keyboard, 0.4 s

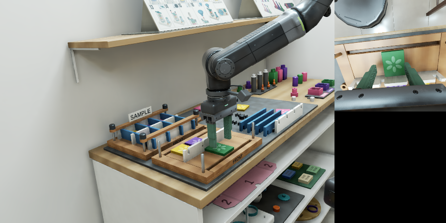R 123 351 800, 0 100 0, -71 0 -70, 62. Base. Camera 414, -3 30 95, 100 9 0

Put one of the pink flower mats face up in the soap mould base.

> d51 r26 w54 e11 z10
